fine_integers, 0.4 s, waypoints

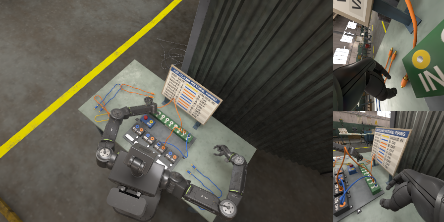R 373 -424 280, -15 55 -82, 97 26 0, 14, tips 12 21 104, 13 58 105, 6 36 63, -9 34 55, -18 33 50. L 646 170 47, -4 52 -85, -100 -6 1, 14, tips 12 -21 104, 13 -58 105, 5 -37 62, -8 -33 55, -18 -33 50. Base. Camera -108 -98 1652, 42 5 -90, 32 -94 10
37289,-42362,28035,-15895,-20697,-4966,1363,1242,2090,10436,1300,5819,10501,564,3606,6270,-858,3361,5530,-1829,3279,4998,64625,17018,4745,-19792,18633,5669,1408,1202,-2078,10402,1267,-5805,10513,532,-3687,6243,-785,-3333,5539,-1795,-3271,5023,0,0,0

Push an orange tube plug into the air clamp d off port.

37246,-42278,28089,-15895,-20706,-4980,1352,1231,2095,10438,1291,5860,10495,562,3613,6285,-871,3358,5457,-1801,3316,4946,64984,16708,260,-19836,18265,5726,1417,1254,-2121,10402,1262,-5690,10512,523,-3708,6188,-788,-3365,5467,-1801,-3242,4992,9,7,2
